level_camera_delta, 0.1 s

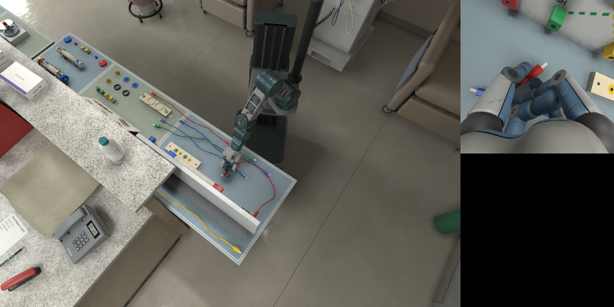R -63 1392 530, -35 81 -47, -57 21 79, 3, tips 0 -27 167, -17 0 124, 0 -5 144, 23 0 95. Base. Camera 2247, -3 91 41, 100 3 0

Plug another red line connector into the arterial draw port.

R518498477505481500497t500515496i496500496m500485485r501500504 B500500500
